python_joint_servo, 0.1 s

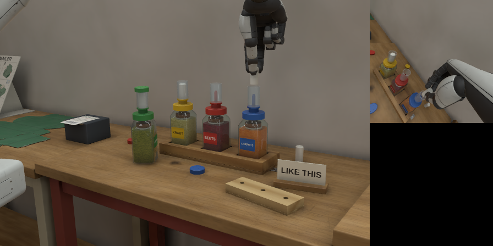R joints 61 40 57 16 80 -96, 530 -563 270, 6 0 -100, 100 4 6, 10, tips 21 50 176, 33 80 178, 9 82 178, -15 62 79, -32 59 72. Torso joints 517. Base. Camera -568 -695 393, 93 27 -24, 27 -96 -3
arm.servo_j([1.069, 0.697, 0.991, 0.277, 1.394, -1.682])
arm.gripper.move(0.010)
arm.move_thumb(0.021, 0.050, 0.176)
arm.move_index(0.033, 0.080, 0.178)
arm.move_middle(0.009, 0.082, 0.178)
arm.move_ring(-0.015, 0.062, 0.079)
arm.move_little(-0.032, 0.059, 0.072)
torso.move(0.517)
base.move(0.000, 0.000, 0.000)

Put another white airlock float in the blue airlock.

arm.servo_j([1.071, 0.687, 1.013, 0.291, 1.381, -1.702])
arm.gripper.move(0.000)
arm.move_thumb(0.021, 0.064, 0.172)
arm.move_index(0.032, 0.075, 0.176)
arm.move_middle(0.008, 0.073, 0.174)
arm.move_ring(-0.014, 0.061, 0.079)
arm.move_little(-0.031, 0.059, 0.072)
